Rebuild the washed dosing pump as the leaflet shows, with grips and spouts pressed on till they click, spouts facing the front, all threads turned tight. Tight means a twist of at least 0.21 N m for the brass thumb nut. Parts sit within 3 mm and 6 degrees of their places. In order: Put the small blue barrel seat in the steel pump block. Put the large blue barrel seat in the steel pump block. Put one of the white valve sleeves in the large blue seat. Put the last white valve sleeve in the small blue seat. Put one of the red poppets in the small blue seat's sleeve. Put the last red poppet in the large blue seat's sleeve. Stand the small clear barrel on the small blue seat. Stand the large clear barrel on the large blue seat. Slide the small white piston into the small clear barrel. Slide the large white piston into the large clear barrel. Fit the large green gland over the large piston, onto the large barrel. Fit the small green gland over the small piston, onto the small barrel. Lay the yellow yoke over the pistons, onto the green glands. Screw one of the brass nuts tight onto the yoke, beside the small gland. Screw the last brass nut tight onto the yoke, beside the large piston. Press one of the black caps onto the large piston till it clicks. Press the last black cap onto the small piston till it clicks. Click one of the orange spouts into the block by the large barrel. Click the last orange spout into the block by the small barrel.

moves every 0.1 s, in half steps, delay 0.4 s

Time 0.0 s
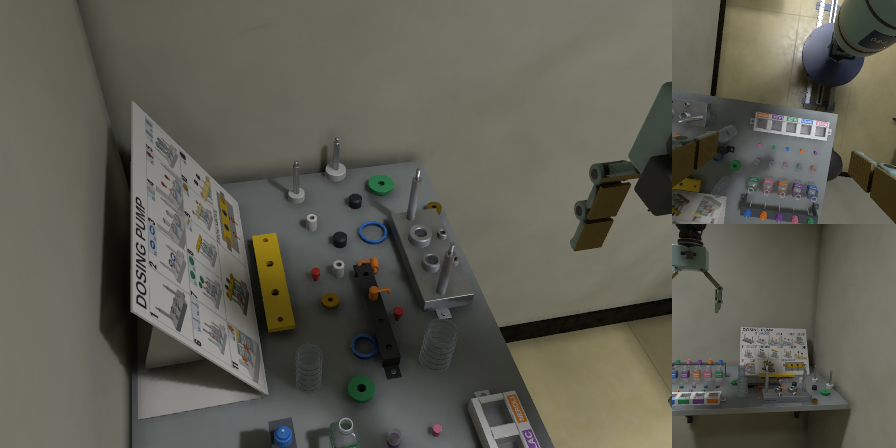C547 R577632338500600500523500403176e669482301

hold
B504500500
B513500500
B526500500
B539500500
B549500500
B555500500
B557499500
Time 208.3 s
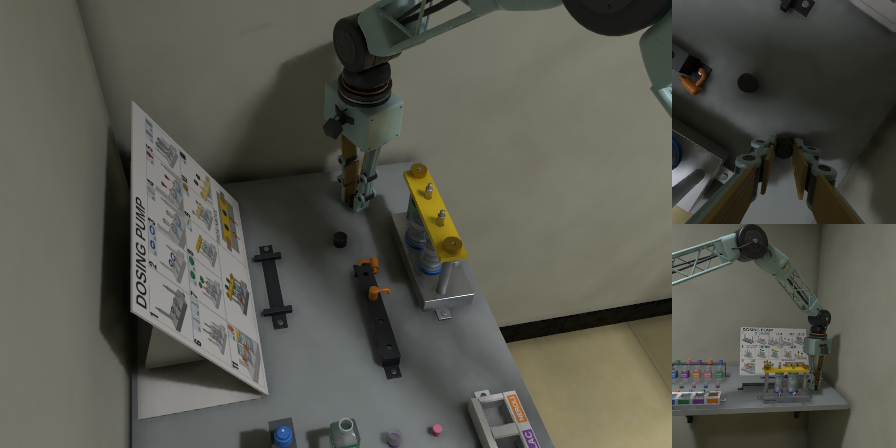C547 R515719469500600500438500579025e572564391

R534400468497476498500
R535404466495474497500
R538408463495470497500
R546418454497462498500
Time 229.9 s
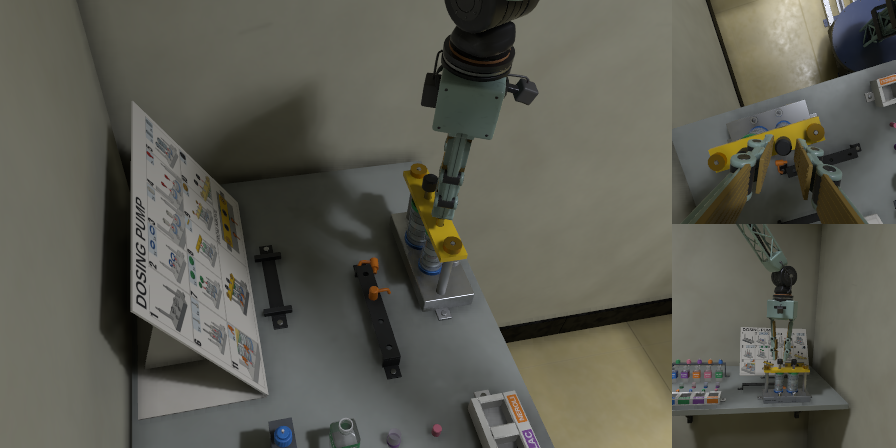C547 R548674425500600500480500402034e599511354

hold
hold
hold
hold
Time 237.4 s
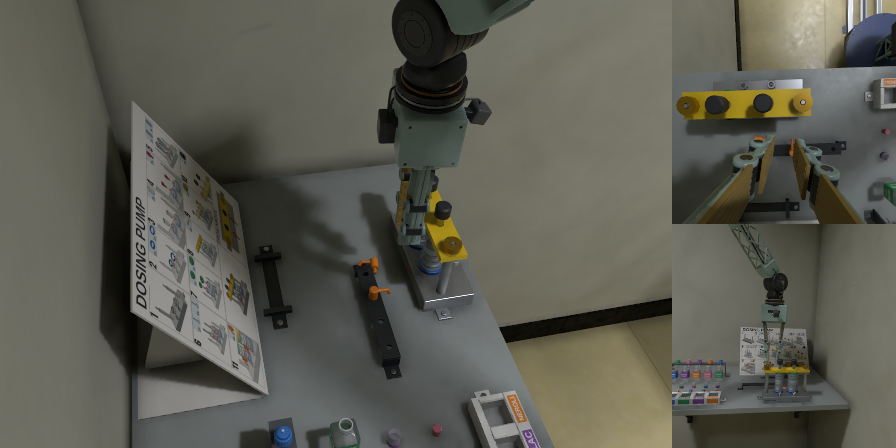C547 R531686414501600500510500400029e584518354

R492520494501496503500
R498506499
hold
R500500500
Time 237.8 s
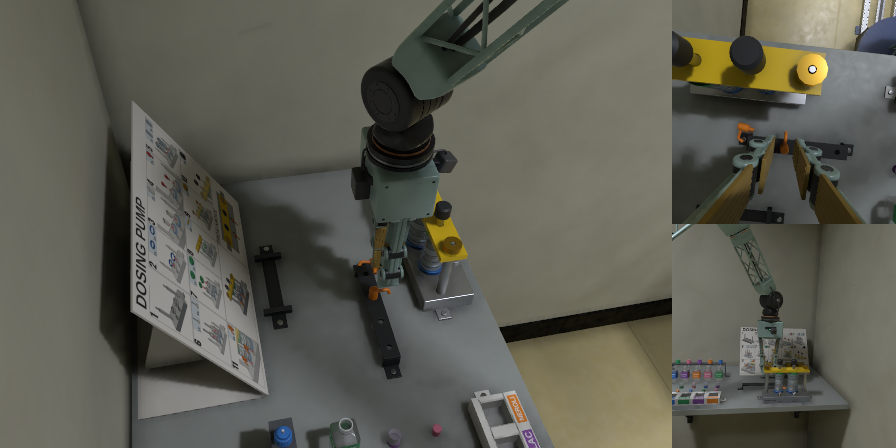C547 R525704409501600500522499402029e575526357

R500502500
R500512500
R500524500
R500532500
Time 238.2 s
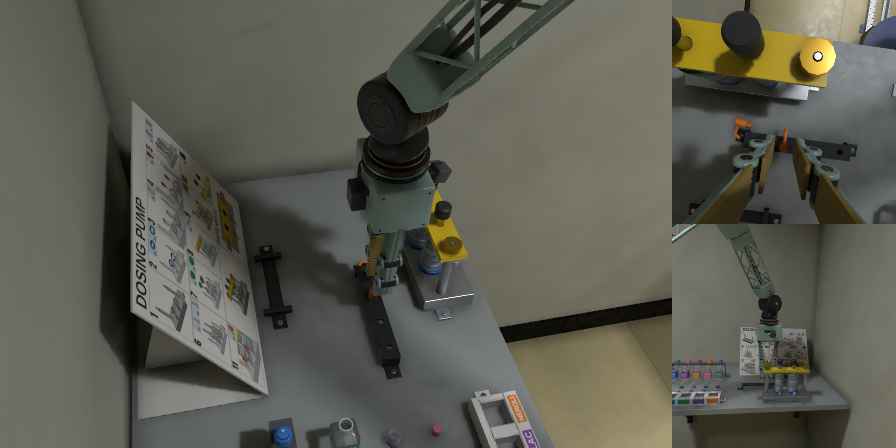C547 R524705409500600500523500403029e575527357

R500532500
R500524500
R501514498
R500506500
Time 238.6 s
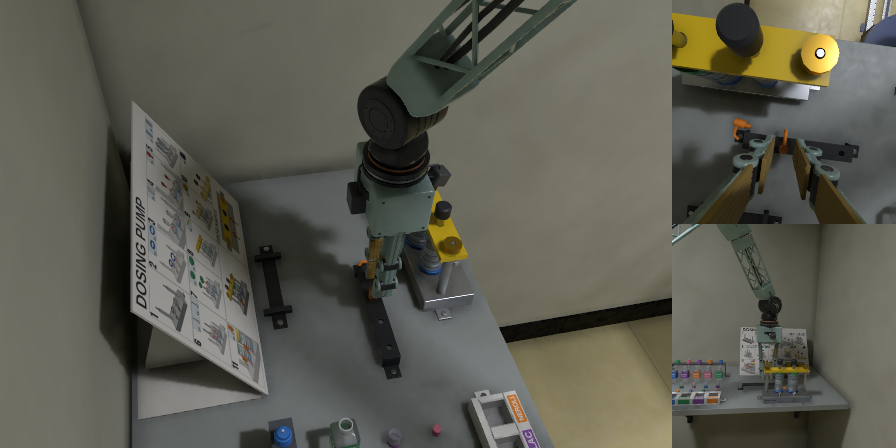C547 R524708408500600500523500403029e573529359

R500504500
hold
R500500500500500500478
hold
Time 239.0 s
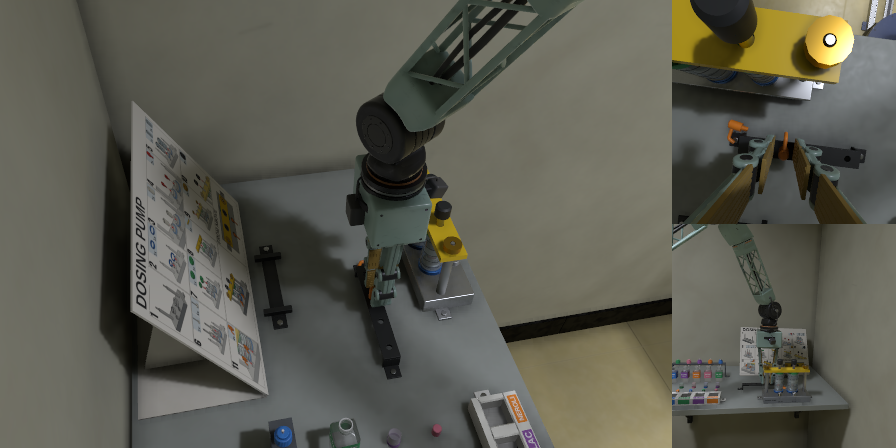C547 R524713408500600500523500403029e572532360

hold
hold
hold
hold
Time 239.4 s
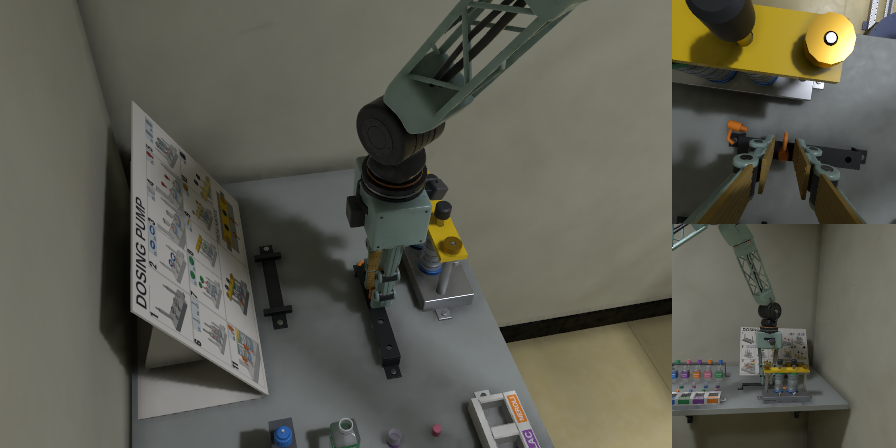C547 R524713408500600500523500403019e571532361

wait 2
R500480500
R502458501
R510434510
R519420522
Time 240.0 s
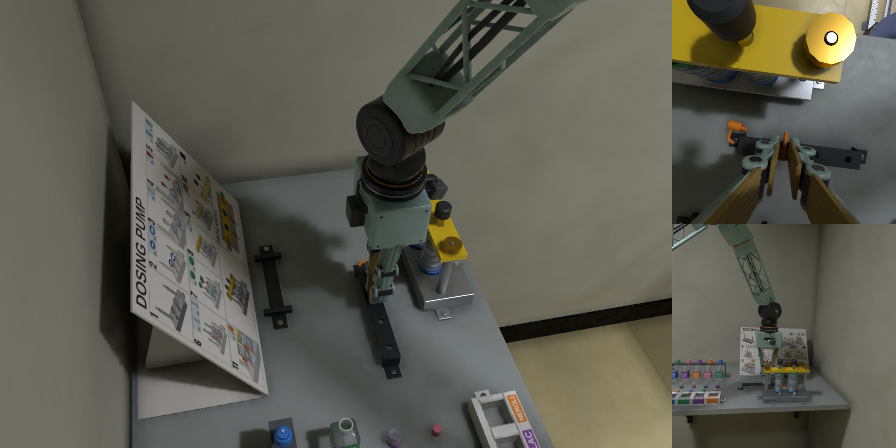C547 R524713408500600500523500403013e571532361

R528412529
R532412534
R534412538
R534412538
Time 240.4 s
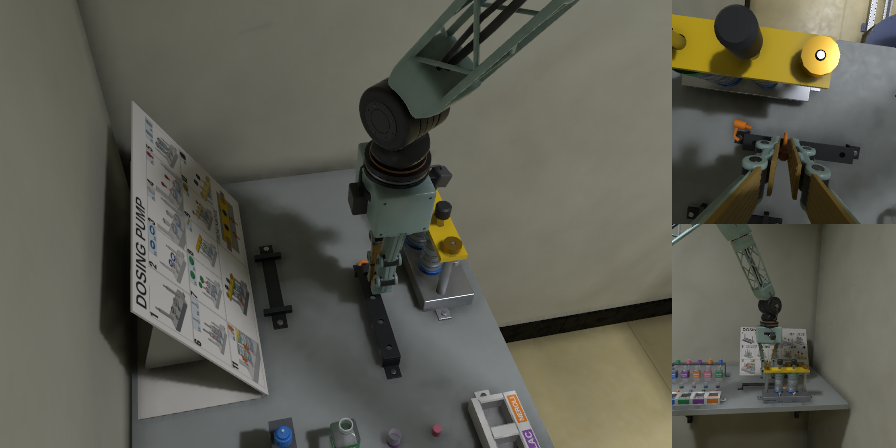C547 R526702410500600500523500403013e578524357

R534412538
R537418542
R549442553
R558468567
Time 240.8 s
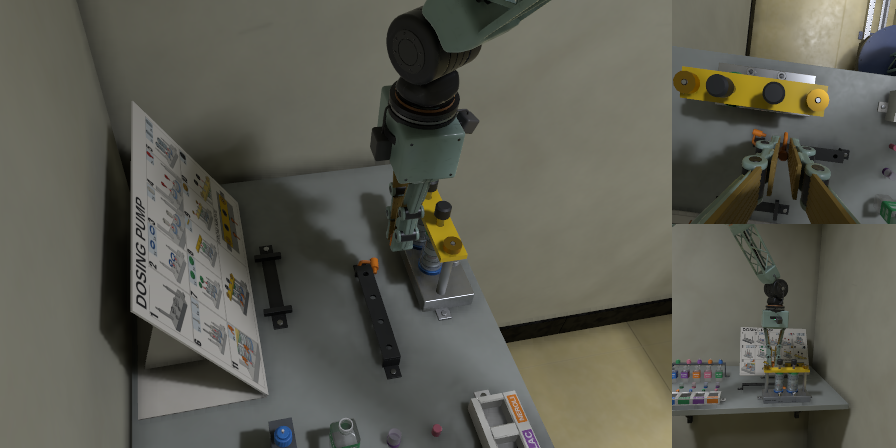C547 R534680418499600500522500403013e590514353

R565492574
R563512570
R549548553
R531582533
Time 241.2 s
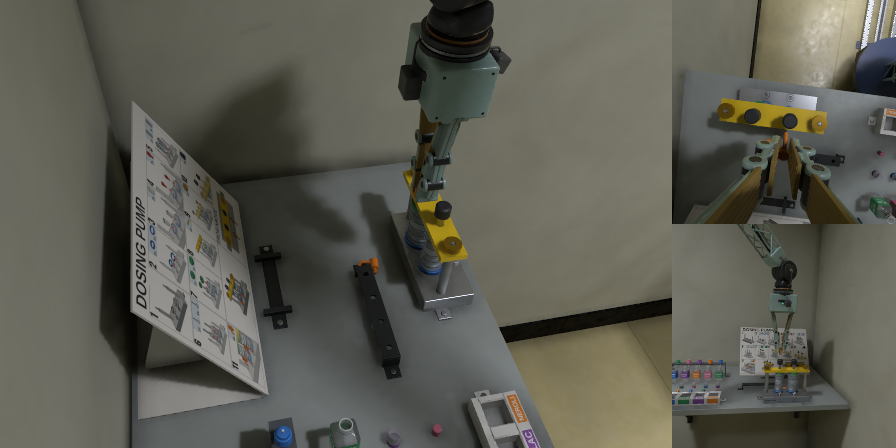C547 R544667430500600499523500403013e599510354

R518602520
R511602512
R505598506
R502594501
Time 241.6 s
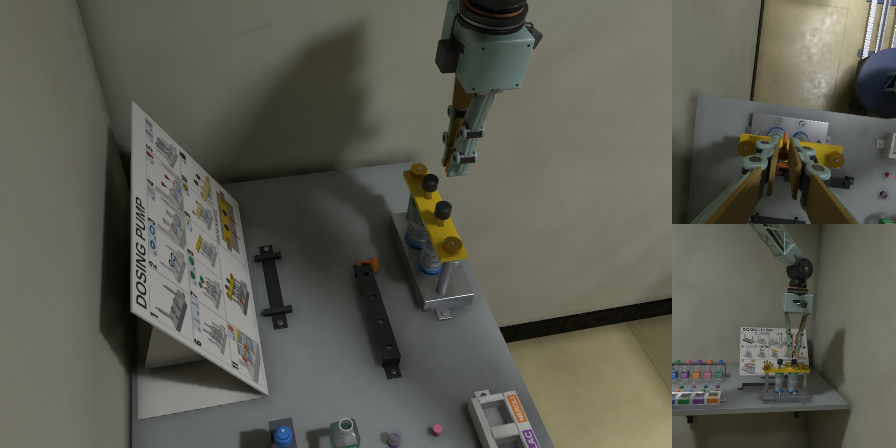C547 R554673441499600498522498403013e602516365

R500574500
R498548499
R499522497
hold
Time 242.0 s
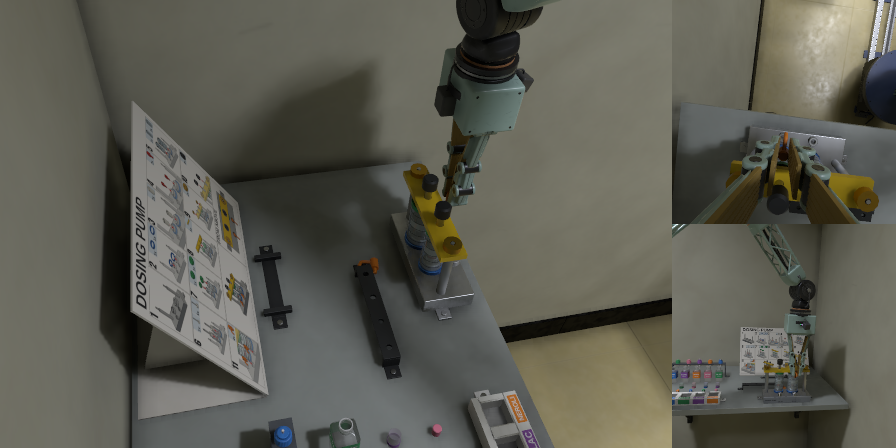C547 R557695444501600499523499403013e597527375

hold
hold
R500508500500498500500
R500516500500496500500
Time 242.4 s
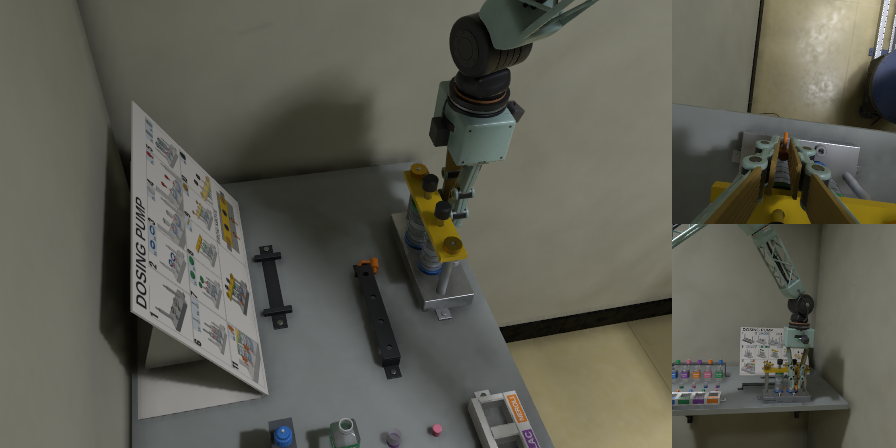C547 R556704444500600500523500403013e596530377

R500518500
R501516498
R500516500
R500516500
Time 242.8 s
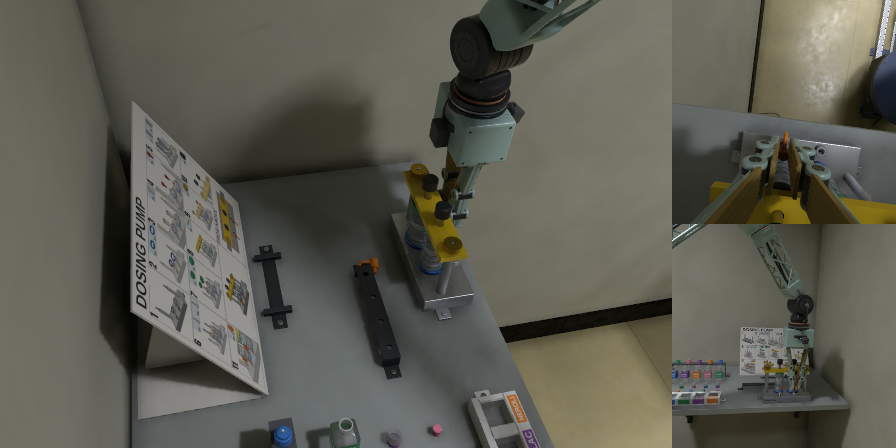C547 R556705443500600500524500403013e595531378

hold
hold
hold
R498500499500500500510
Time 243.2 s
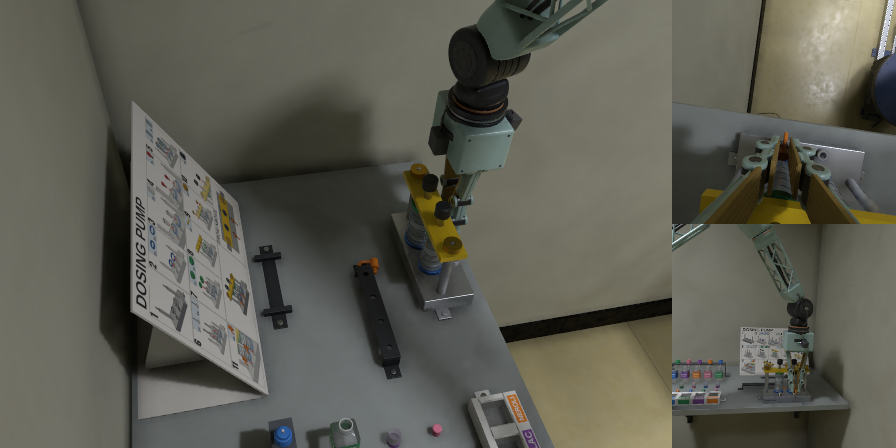C547 R556709443500600500524500403013e594533379

R498500499500500500508
hold
hold
hold
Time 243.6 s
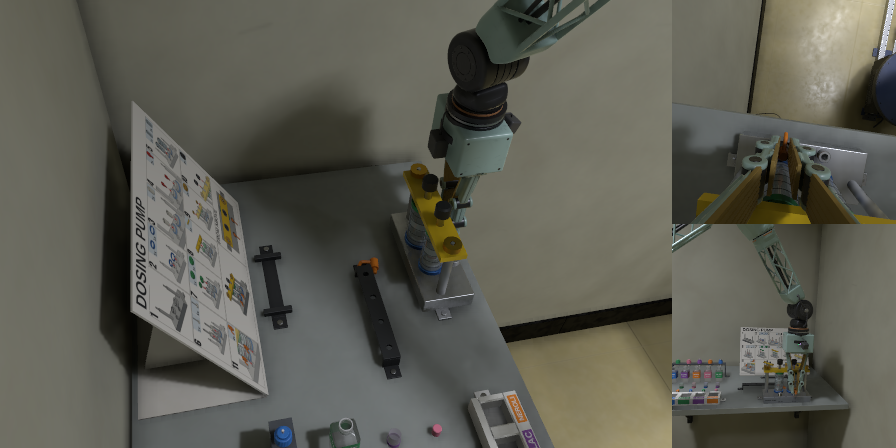C547 R557709443500600500524500403013e594533379

hold
R500494500
R500480500
R500470500
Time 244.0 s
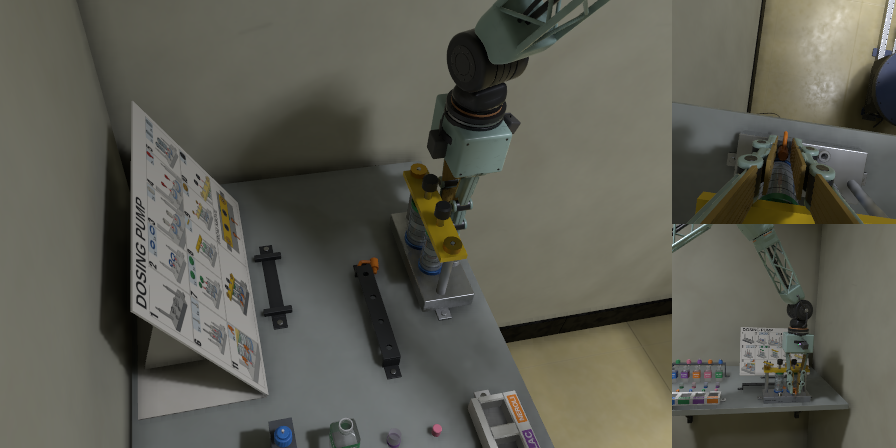C547 R556709443500600500524500403022e594533379

R500472500
R500482500
hold
hold
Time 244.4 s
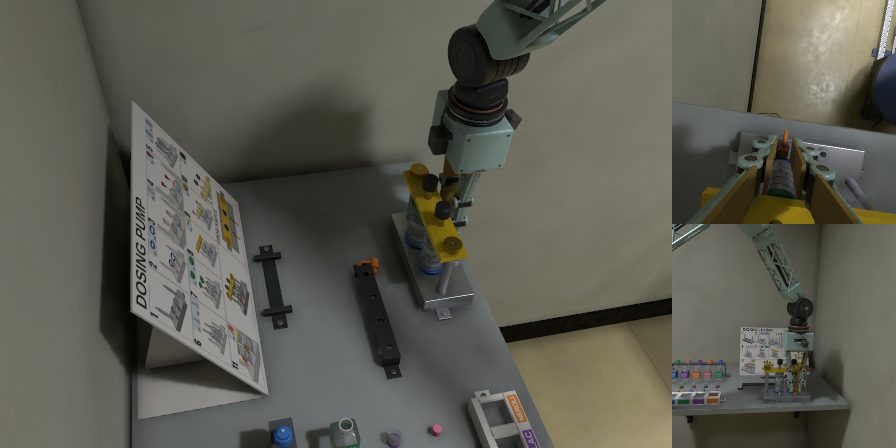C547 R556705443500600500524500403022e595531378

hold
R500500500500500500478
hold
hold
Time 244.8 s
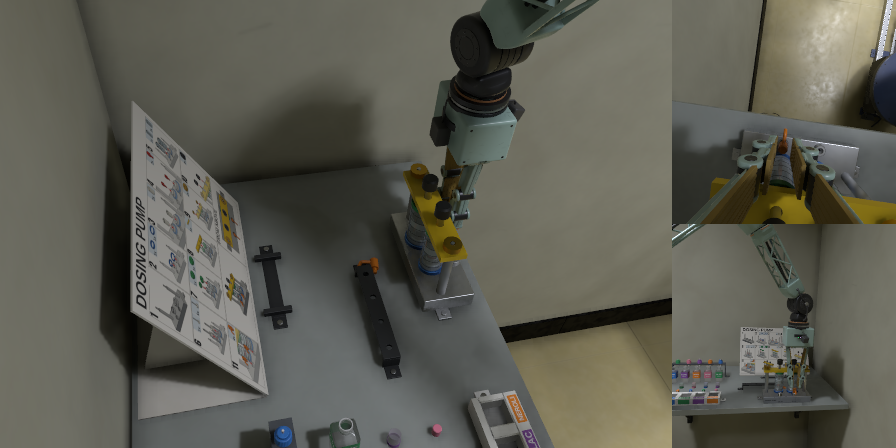C547 R556703443500600500524500403022e596529377

hold
hold
hold
R500504500
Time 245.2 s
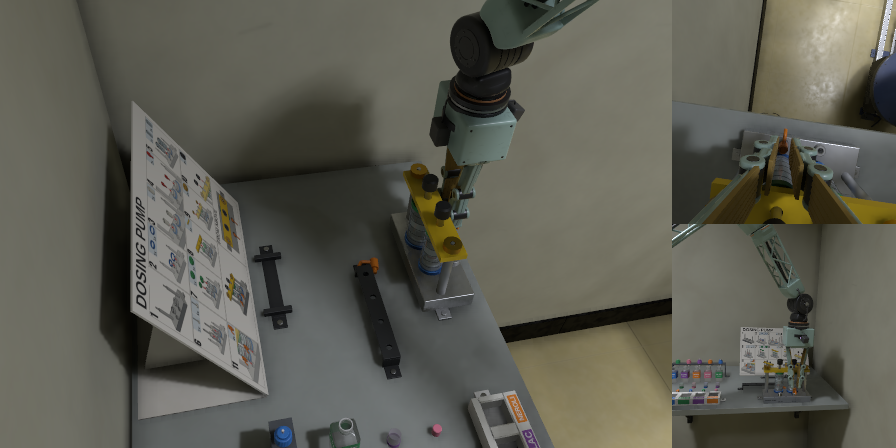C547 R556703443500600500524500403005e596529377

R500514500
R500520500
R500522500
R500524500
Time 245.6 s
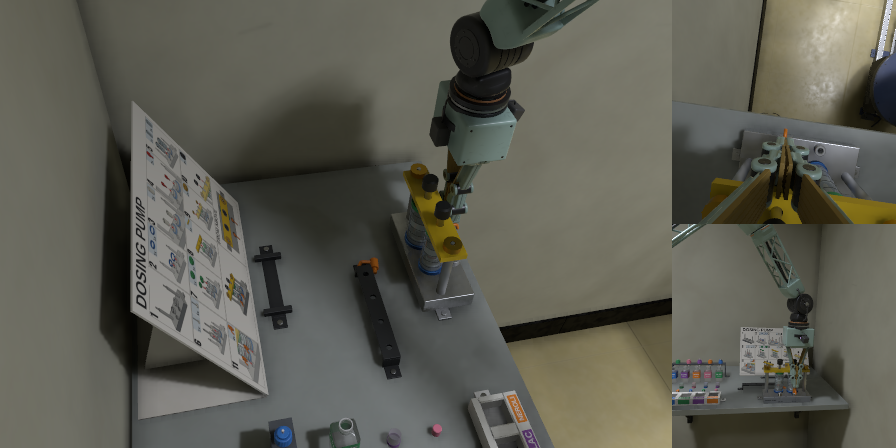C547 R556703443500600500524500403000e596529377

R500532500
R500534500
hold
hold
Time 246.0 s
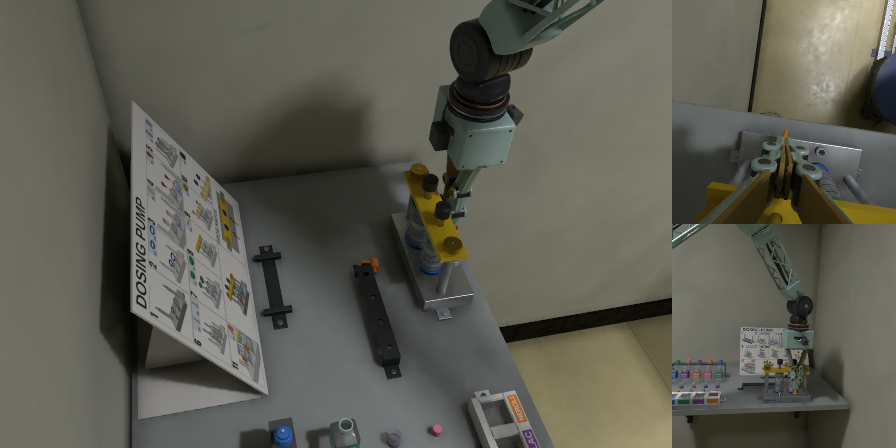C547 R556705443500600500524500403000e595530378

R500524500
R500514500
R500504500
R500498500500500500516
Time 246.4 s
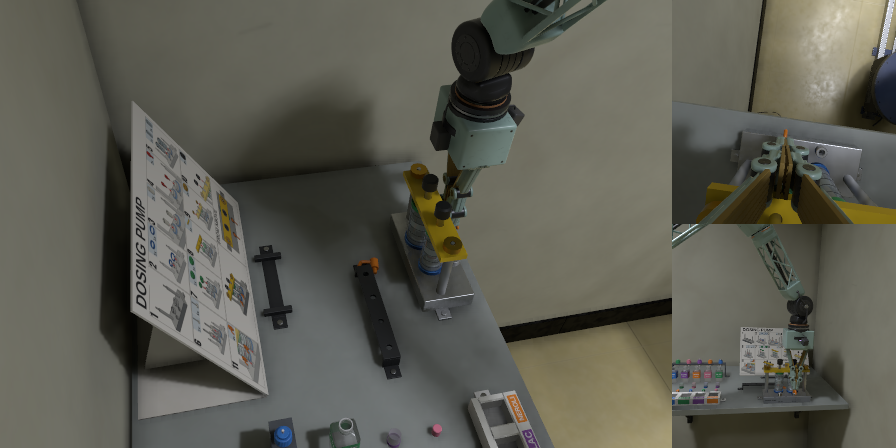C547 R556705443500600500524500403000e595531378

R500496500
hold
hold
hold
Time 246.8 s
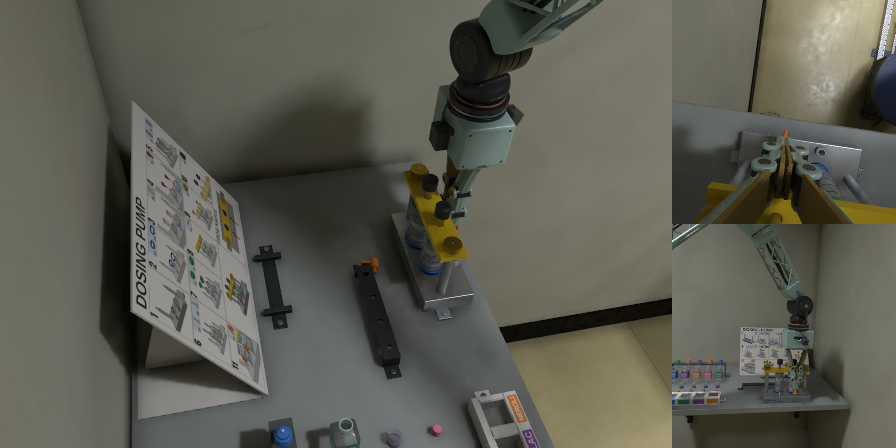C547 R556705443500600500524500403000e595530377

hold
R500502500
R500510500
R500518500
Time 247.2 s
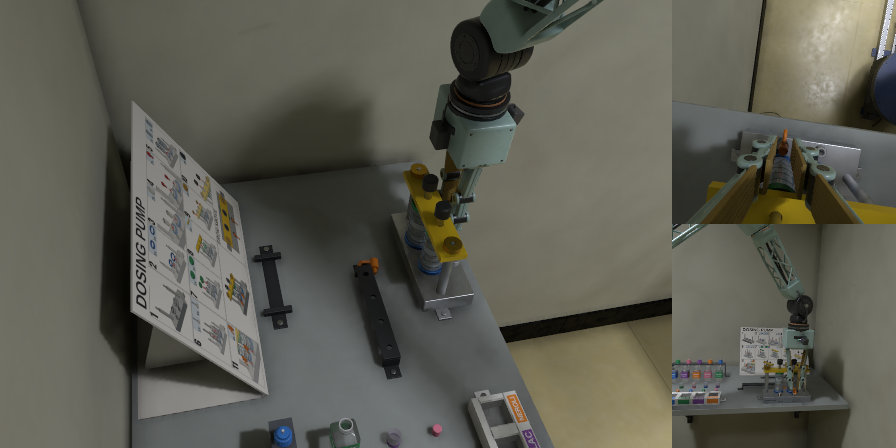C547 R556704443500600500524500403022e596530377

R500522500
R500518500
hold
R500502500
R500500500500500500485
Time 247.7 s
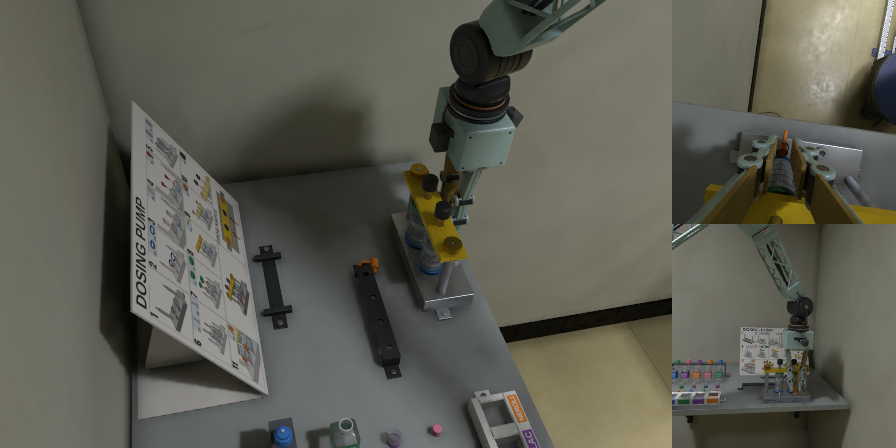C547 R556707443500600500524500403022e595532379

hold
hold
hold
hold
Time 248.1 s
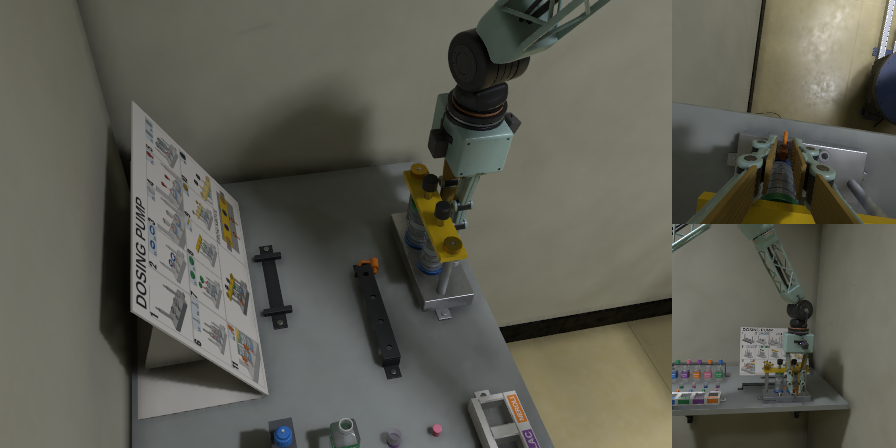C547 R556709443500600500524500403022e594533379

hold
hold
hold
R501498498
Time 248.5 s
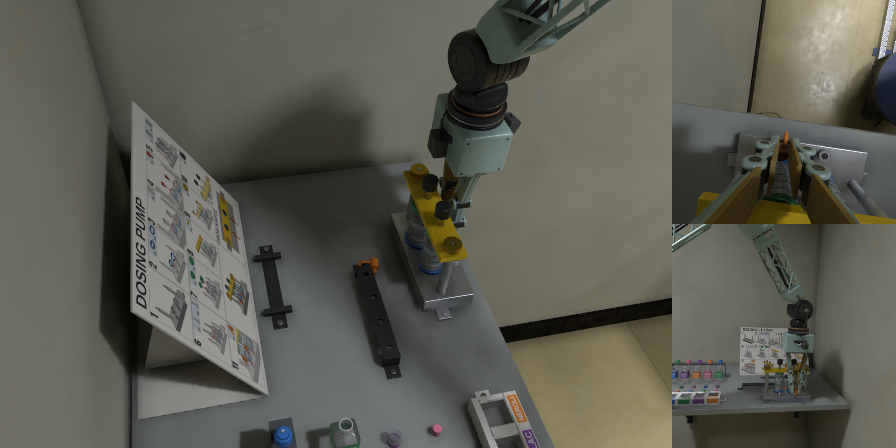C547 R556709443500600500524500403013e594533379

R501496498
hold
hold
R500496500500500500510
R500496500500500500508
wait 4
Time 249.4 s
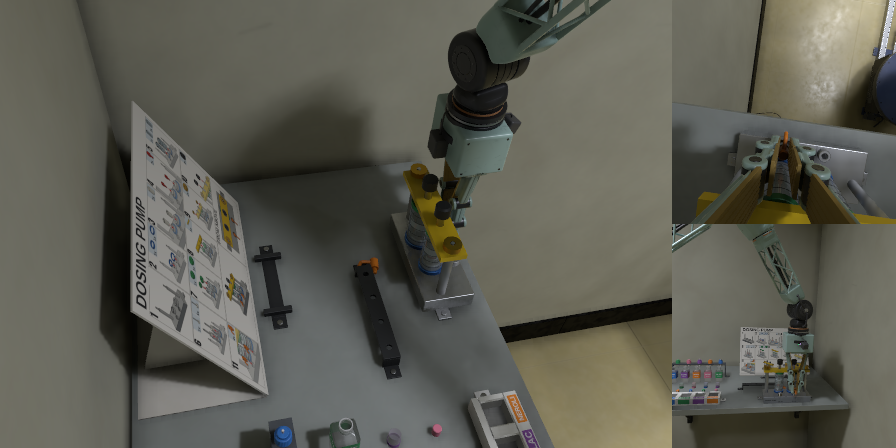C547 R556709443500600500524500403014e594533379

hold
R500478500
R500450500
R499420497500498500500
R498406499500496500503
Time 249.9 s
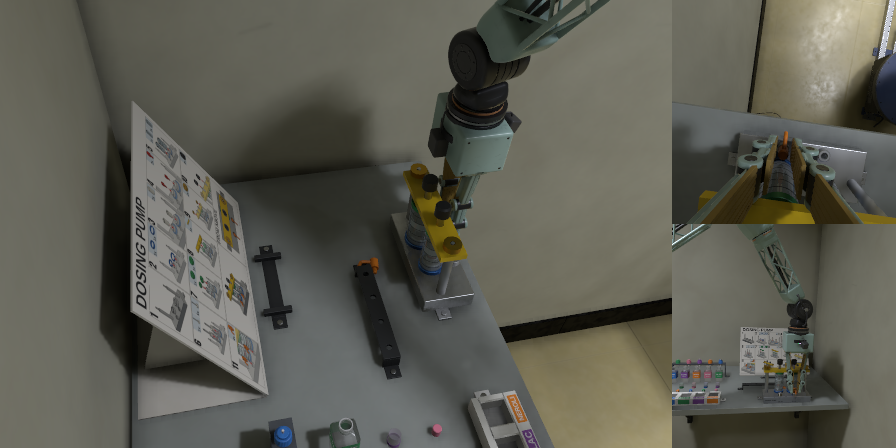C547 R556708443500600500524500403022e594532379

R494396498498492499500
R491394496498490499505
R486398495498486499500
R482402495497482501507
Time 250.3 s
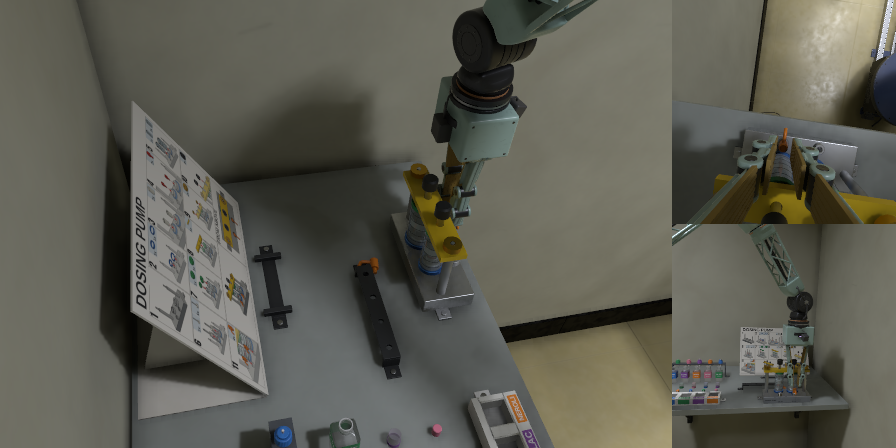C547 R556696443500600501525501403022e599524372

R468434490496466499500
R454468485496450499507
R447492485494444501500
R448502484496442502508
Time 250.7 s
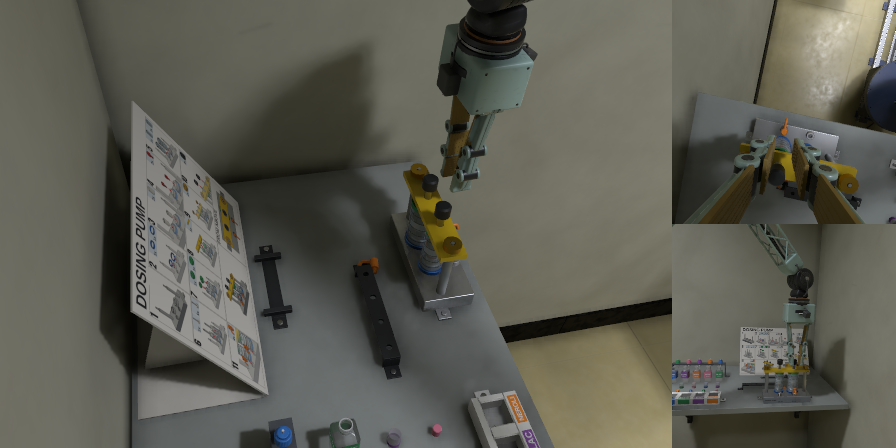C547 R553670442499600501536501407034e603514362

R448508484498444503500
R446514483497444505500
R448538484497444505500
R450566485498446506500
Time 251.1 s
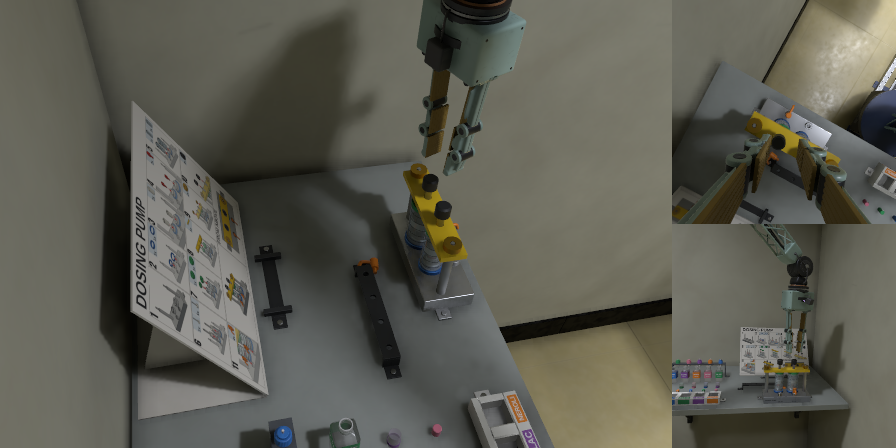C547 R544665439499600498566499425044e598515360

R453584484498448506500
R455590484498450506500
R463598487498460506500
R474602492501474506500
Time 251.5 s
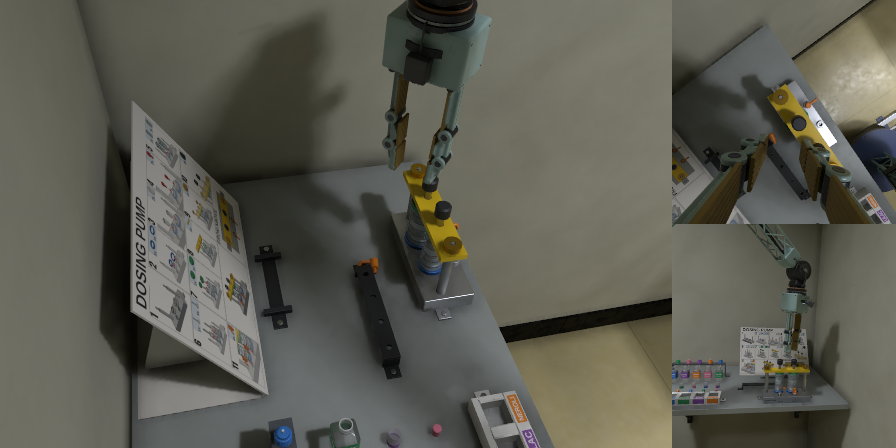C547 R531674435499600495593499464049e590521363

R482600495501480506500
R486594495502484504500
R492574497502490504500
R495548497501496503500
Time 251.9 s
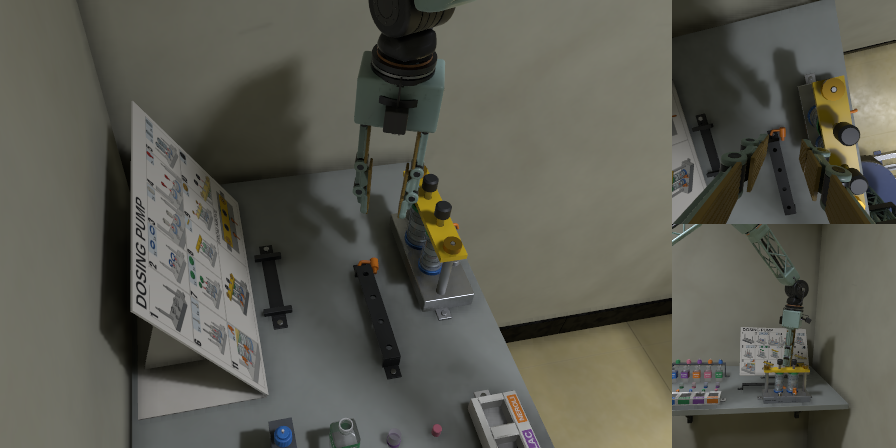C547 R523695433498600493600501495049e580532369

R498522499
R500506500
R502500501502500501500
hold
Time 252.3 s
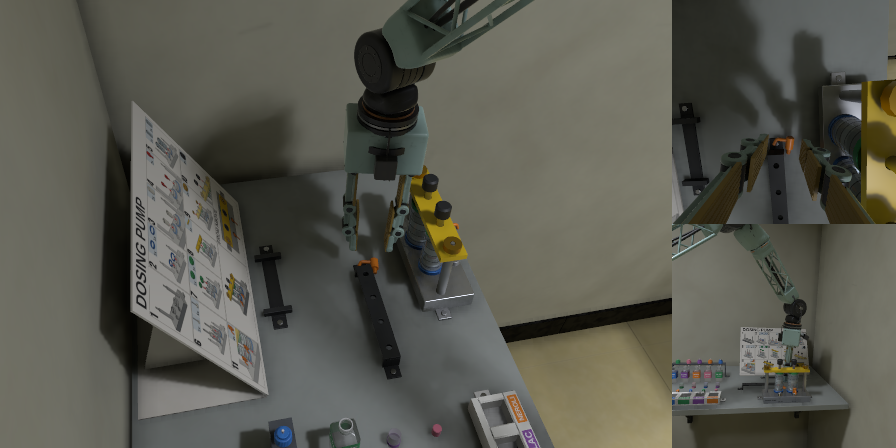C547 R521710432498600493600503504049e575542375

R500500500
hold
hold
R500498500
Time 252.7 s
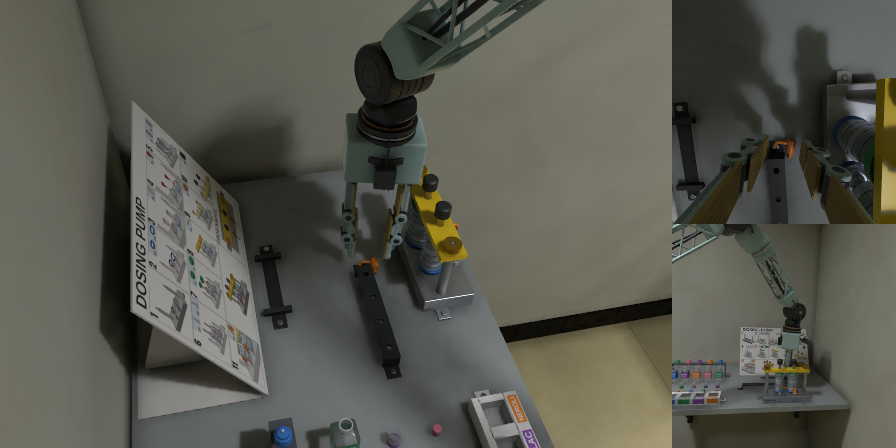C547 R521712432497600493600503504049e575542375

hold
hold
hold
R501512498500498500500
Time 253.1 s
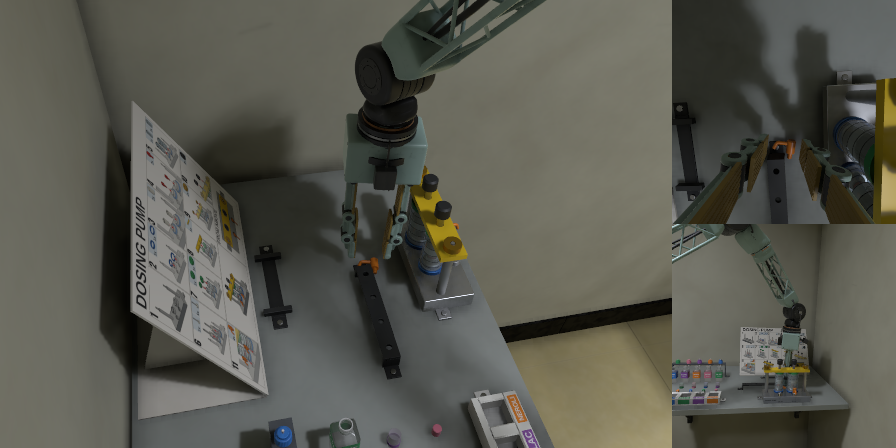C547 R521712432497600493600503504049e575542375

R499522497
R499530497500498500500
R501528498
R500522500
R499514502
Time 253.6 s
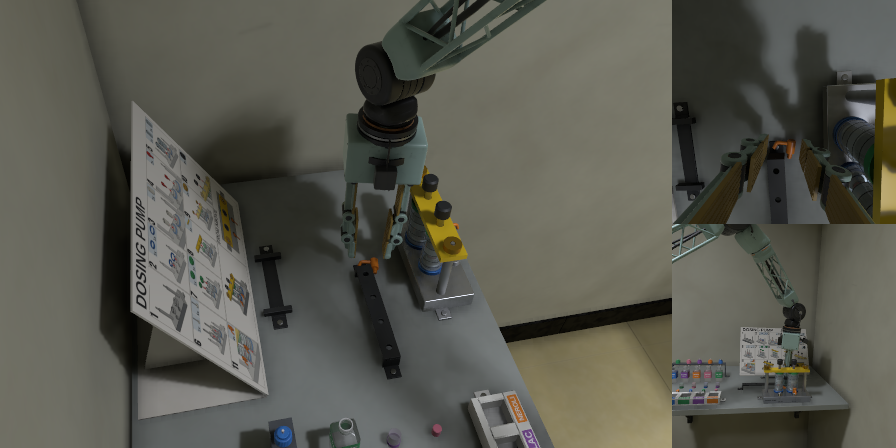C547 R521713431497600493600503505049e574543375

hold
hold
R501500498500500500483
hold
